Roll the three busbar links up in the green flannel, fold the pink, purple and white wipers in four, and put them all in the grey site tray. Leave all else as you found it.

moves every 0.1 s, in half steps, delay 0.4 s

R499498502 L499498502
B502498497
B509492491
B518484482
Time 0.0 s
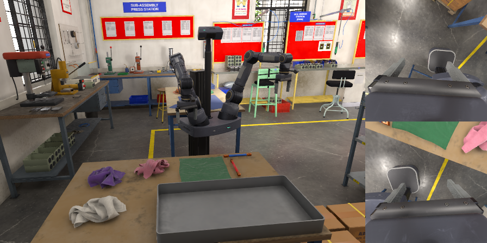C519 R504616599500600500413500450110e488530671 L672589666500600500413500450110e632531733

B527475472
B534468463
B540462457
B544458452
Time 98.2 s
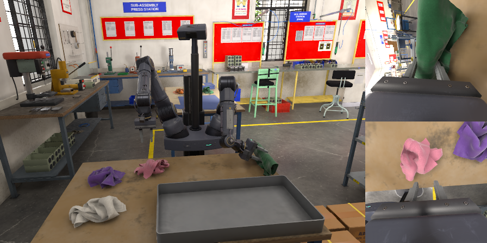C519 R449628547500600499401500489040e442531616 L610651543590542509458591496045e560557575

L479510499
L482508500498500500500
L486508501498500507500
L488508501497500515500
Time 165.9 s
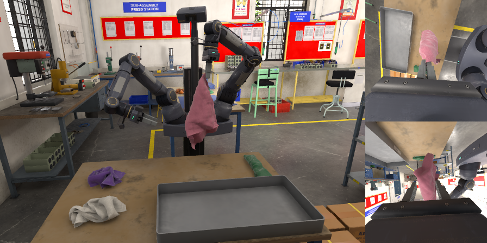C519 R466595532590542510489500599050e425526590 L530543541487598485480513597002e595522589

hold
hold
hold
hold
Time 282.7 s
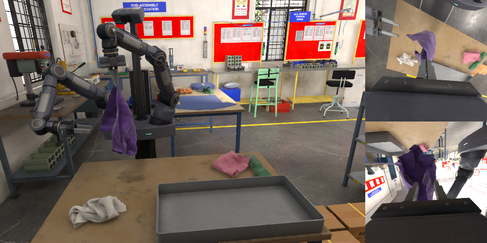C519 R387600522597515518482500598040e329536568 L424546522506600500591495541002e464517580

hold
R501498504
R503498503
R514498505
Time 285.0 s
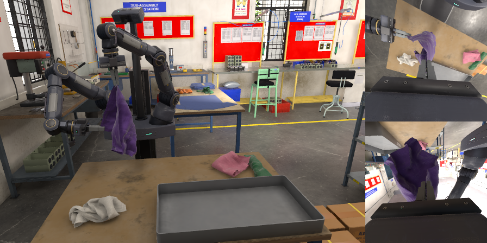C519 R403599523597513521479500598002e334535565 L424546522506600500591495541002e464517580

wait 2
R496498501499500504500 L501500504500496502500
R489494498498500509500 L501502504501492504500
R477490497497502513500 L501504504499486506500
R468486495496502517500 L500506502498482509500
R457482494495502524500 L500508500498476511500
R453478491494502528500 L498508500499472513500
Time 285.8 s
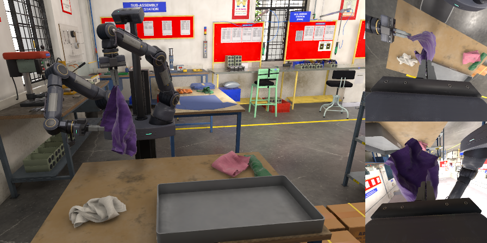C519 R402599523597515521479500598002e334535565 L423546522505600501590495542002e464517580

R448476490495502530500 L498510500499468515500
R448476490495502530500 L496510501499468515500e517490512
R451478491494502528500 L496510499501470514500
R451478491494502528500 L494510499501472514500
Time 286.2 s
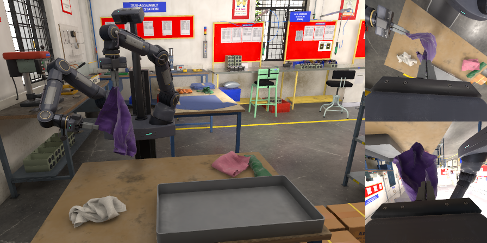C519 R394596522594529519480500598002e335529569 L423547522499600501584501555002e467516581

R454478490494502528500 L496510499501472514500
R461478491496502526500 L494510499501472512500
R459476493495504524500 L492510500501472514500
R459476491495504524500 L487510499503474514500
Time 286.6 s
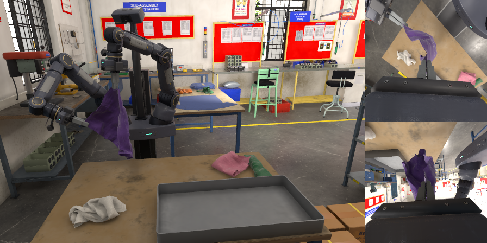C519 R385592519587546516482500598002e337523576 L422549522490600500571507570002e471514583

R459474491496504526500 L487510499504474516500
R459474491496502528500 L485512497506474515500
R459474491496502526500 L485512497506474515500
R461474491496502526500 L485512497506474515500
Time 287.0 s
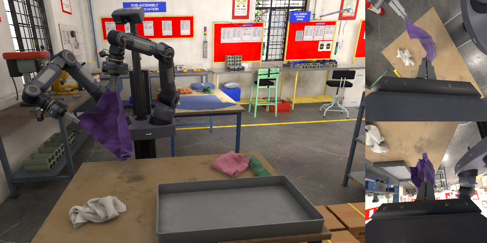C519 R374587517576563512484500599002e339519580 L420552521480598498553513584002e475513585

R463476491496504526500 L485514497506476515500
R467476490496502526500 L485514497506476515500
R469476489496502526500 L486516495508478515500
R469476489496502528500 L486520493508478517500
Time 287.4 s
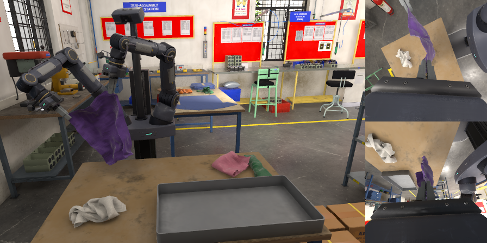C519 R365582515564577509486500599002e341516583 L416555520470595497535514593002e477513585

R468476487497502530500 L484526492508478517500
R468474487497500530500 L483528490509478518500
R468474487495500530500 L483528488511478518500
R472476486495502530500 L483528488511478518500
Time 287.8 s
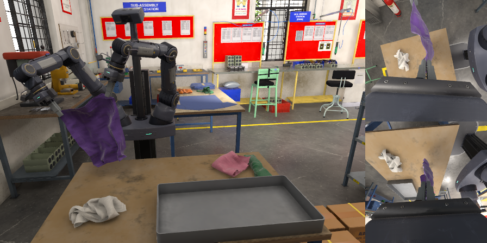C519 R358578512549587506488500599002e343514585 L413558518461592496518512598002e479512586

R474478488496502526500 L485524489508482515500
R479482491497502521500 L487522491507484513500
R484486494498500517500 L490516494505488511500
R491490496499500513500 L495512497504492507500
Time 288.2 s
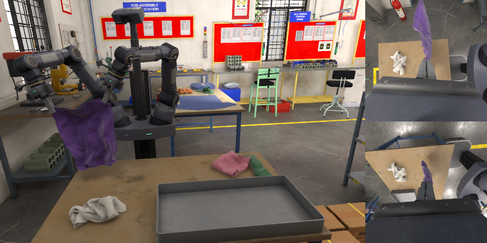C519 R351573509529596503488500599002e346513584 L409565515451587496501506600002e481514584

hold
hold
hold
hold
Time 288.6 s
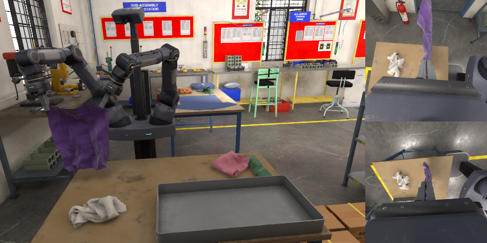C519 R347570507517599501489500599002e348513584 L406569513444583494491501600002e482515582

hold
hold
hold
hold
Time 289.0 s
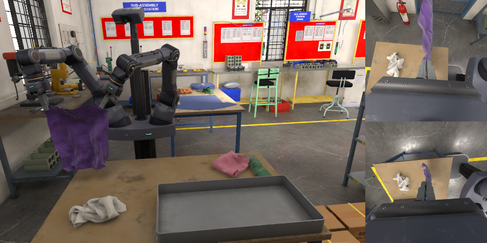C519 R346569506514599501489500599002e349513583 L406569513443582494490500599002e482515582

hold
hold
hold
hold
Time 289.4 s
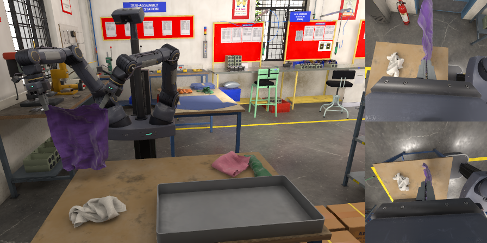C519 R346569506514599501489500599002e348513583 L406569513443582494490500599002e482515582

hold
hold
hold
R502500508 L502500508498500500500
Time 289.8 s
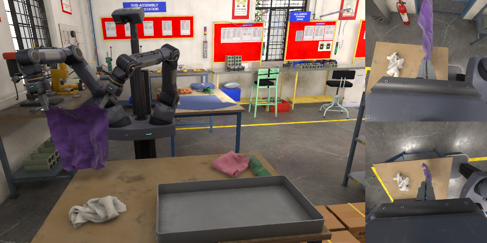C519 R346569506514599501489500599002e348513583 L406569513443582494490500599002e482515582

R499502515 L501502514496502501500
R498504525 L500506525494506501500
R498506533 L500508533493510504500
R498508542 L500510541491512504500
R497510548 L499512548489514505500
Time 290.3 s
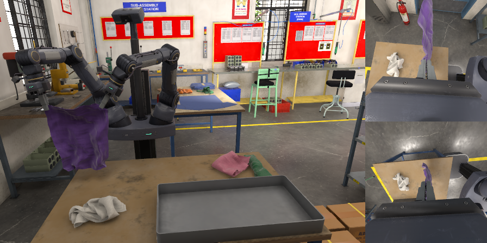C519 R346569506514599501489500599002e348513584 L406569513443582494490500599002e482515582

R494512553 L499514554486516503500
R493512557 L498516558484518504500
R495512557 L500516558484518504500
R495514557 L500516558487518505500
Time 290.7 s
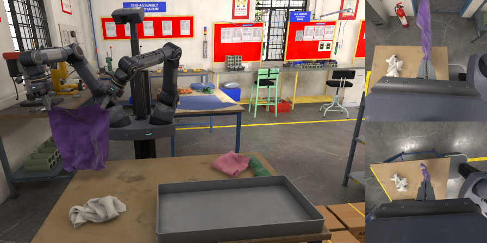C519 R346571511514599501489500599002e348510590 L405571518442581494495504600002e486513586

R495514555 L499516556487518505500
R494512551 L498514550487516505500
R496510544 L498512544488514503500
R497508538 L499510537490512502500
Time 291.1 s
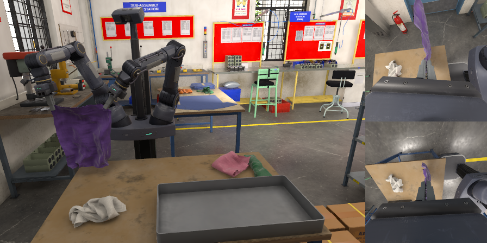C519 R344574522514599501489500599002e347507600 L405575529439579492506514599002e491510592

R499504529 L499506529494510501500
R500502518 L501504520496506501500
R500500510
hold
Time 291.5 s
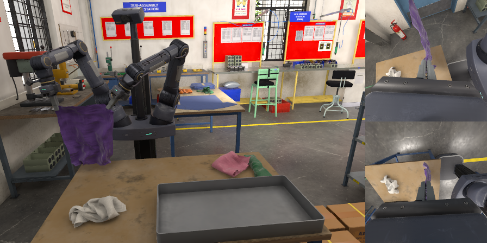C519 R343577533514599501489500599002e346506609 L404578540435576493518525595002e495509597

hold
hold
hold
hold
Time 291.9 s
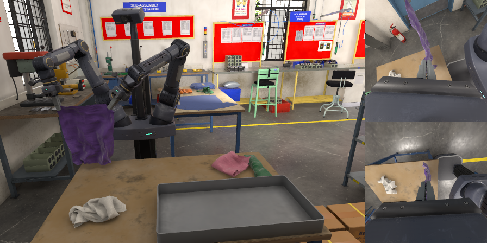C519 R343578537514599501489500599002e347505613 L404579544434575493522528593002e496509599

hold
hold
hold
hold
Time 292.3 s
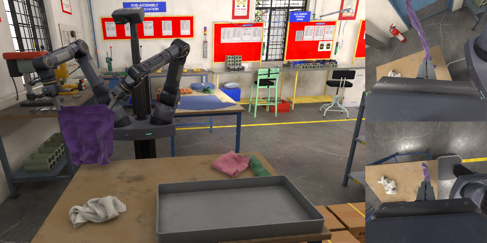C519 R342578537514599502489500599002e347505613 L404579544434575493522528593002e496509598

L501498504498500500500
hold
hold
hold
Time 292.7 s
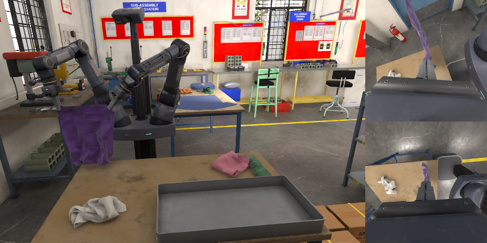C519 R342578537514599501489500599002e347505613 L404579544434575493522528593002e496509598

hold
hold
hold
hold
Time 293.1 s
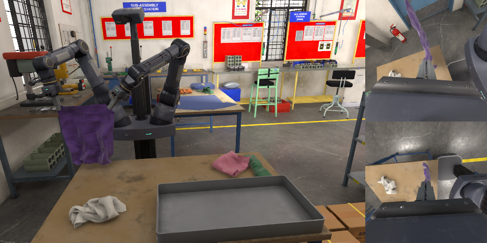C519 R342578537514599501489500599002e347505613 L404579544434575493522528593002e496509599

hold
hold
R501506496 L502506493506494501500
R503516487502500500500 L503514485513488501500
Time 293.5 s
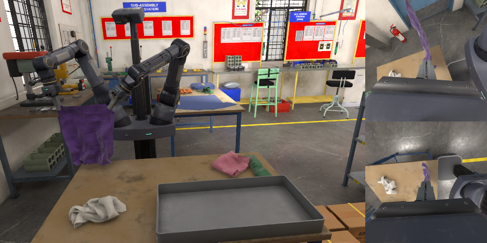C519 R342578537514599501489500599002e347505613 L404579544434575493522528593002e496509599

R504530472506500501500 L502526473521482503500
R504538464506500501500 L504532466526478504500
R504542458504502501500 L506538457525478502500
R506542455504502501500 L506540455519484502500
R505540453 L505538453511490502500
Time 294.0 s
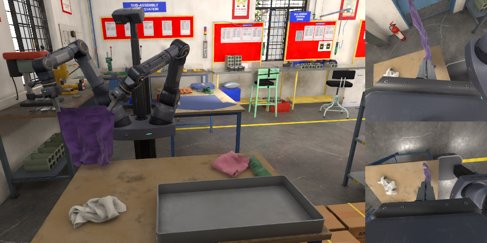C519 R343580535514599503489499599002e346506611 L404581542434575494517523596002e496509597

R506540449502500501500 L506538449506496501500
R508540447 L508538447
R508542440 L508542440e485534448
R508542440500500500500e496536431 L510544438e484538450
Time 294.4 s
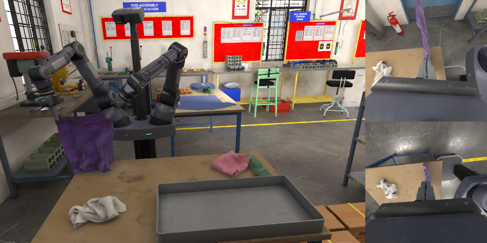C519 R343589526514599507490495599002e346508598 L404589533433574497504507600002e493513588

R508542438 L510544438
R510546438 L510548438
R510548438498500500500 L508548438498498500500
R509552436494500499500 L509552436496498499500
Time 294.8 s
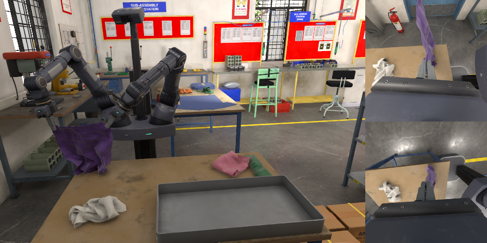C519 R344597516513599508490494599002e347513585 L405597522433575498503505600002e491520577

R508552438492500500500 L510552438492500500500
R510552438492500500500 L510554438492500500500
R510552440492500500500 L508554440490500500500
R509552442489500498500 L507552443489498498500
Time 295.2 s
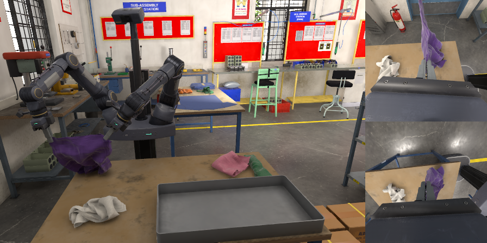C519 R346608501513599508489494599002e347521571 L407608507433575498503506600002e489529567

R507550445489500498500 L507550445489498498500
R507550445489500498500 L509550444489500498500
R508550447487500499500 L510550446489500498500
R507546453487502499500 L507544453490500500500
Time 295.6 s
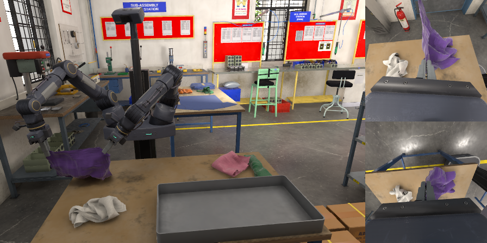C519 R348619487514599502489499599002e348531560 L409620494434574493503512599002e486540559

R507538459490502500500 L505538460490498500500
R506530464490500500500 L506532466489498498500
R507526468490500500500 L507528468491500498500
R503524470489500498500 L505524470492500500500
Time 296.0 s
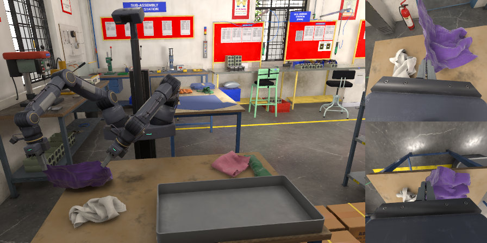C519 R349631476515599495489507599002e348541552 L410631482434575488503519598002e484552552

R504522474491500498500 L504520474492500500500
R504514481494500499500 L504514481
R505508488 L503510489496498499500
R503502497498500500500
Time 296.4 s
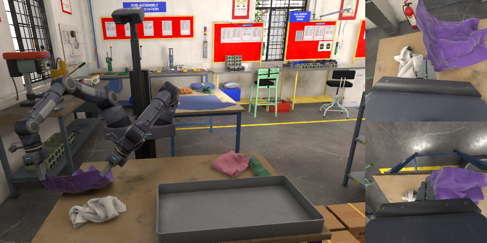C519 R350637468515598488489513599002e349548548 L411637475435574483503525597002e482560549

L502500501498500500500
hold
hold
L500498502
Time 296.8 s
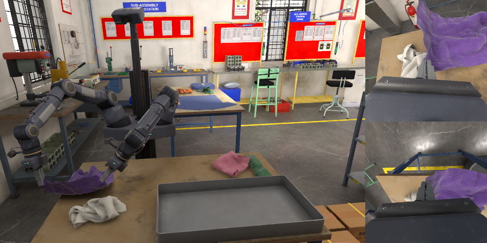C519 R350641464516598485489517598002e349553545 L411641471435574481503528596002e480565548

hold
hold
R501506504 L501506504503496497500
R501514506502500500500 L501514506508492492500
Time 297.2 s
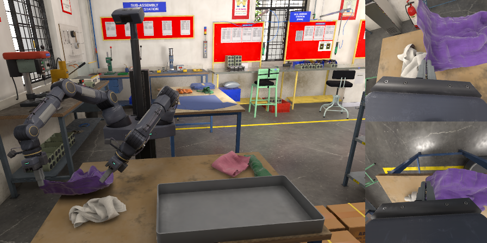C519 R350641464516598485489517598002e349553545 L411641471435574480503528596002e480566548

R500528508506500501500 L500526508515486486500
R500536510509500502500 L500536510520482483500
R499542513511500502500 L501542512522482482500
R499540513511502502500 L501542514523484484500
R499538515509502502500 L499538515518490489500
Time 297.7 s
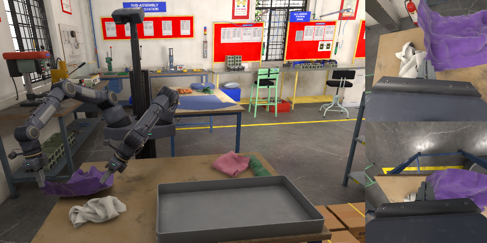C519 R350642464516598485489516598002e349554545 L411642471437576481501526597002e478566547

R502536516509500502500 L500538516513494495500
R502534516509500502500 L500536516510498500500
R500534516509500502500 L502534518511498502500
R500534518508500500500 L500534518511500502500
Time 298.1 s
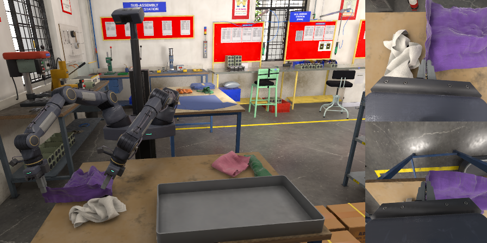C519 R350650466515599493489509599002e350561542 L411650473449585487492511599002e469568547

R498530517508500500500 L500530518509500502500
R500524516508500500500 L500524516506500501500
R501516512506500501510 L501518512504500501510
R502508508502500501505 L502510508502500500505
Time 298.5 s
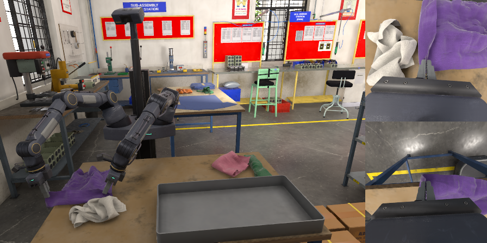C519 R349659469514599500489502599002e351566540 L411659476451587494489501599002e466574546

R501504506500500502508 L502508508502500500508
hold
hold
hold
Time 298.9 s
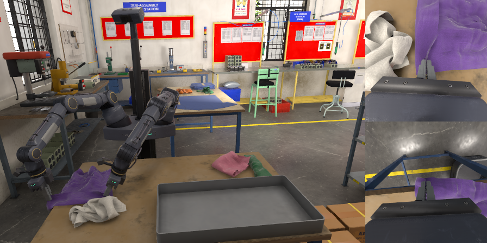C519 R349664471514599504489497599002e351571539 L410664478450587497489497599002e466579546

R502496501500500500504 L503498503500500500504
hold
L502498501
hold
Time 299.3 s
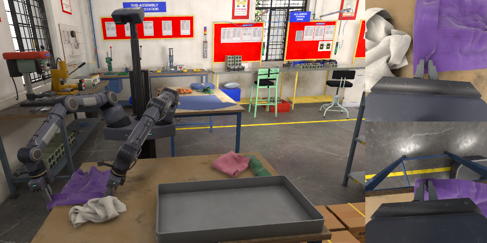C519 R349665472513599505489497599010e352571539 L410665479451587498489496599010e466580546

R502498500 L501498498498500500500
R503498487498500500500 L503496489
R503500477496500499500 L507496480496500501500
R502500475496500499500 L509496477494500499500
R500496482494500499500 L510492483494500499500
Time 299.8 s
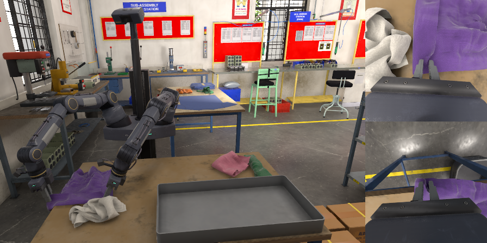C519 R349665472513599505489497599014e352572539 L410665479451587498490496599014e466580546

R498474490489500498500 L513472493491498496500
R496450499487500499500 L518452500488498493500
R495428505485502499500 L518434506487496491500
R498428511487502499500 L517434510489496488500
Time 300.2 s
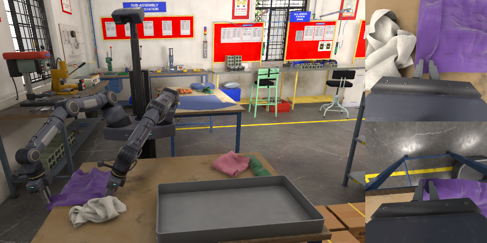C519 R349665468514599503489498599014e353577538 L411664475450587496490498599014e465583546

R498440517489502498500 L510444516491496488500
R498458527494500499505 L502460526493498489505
R499472546496500499500e477442532 L496474544497498488500e481436523
R497474564496500499500 L494474561497498486500
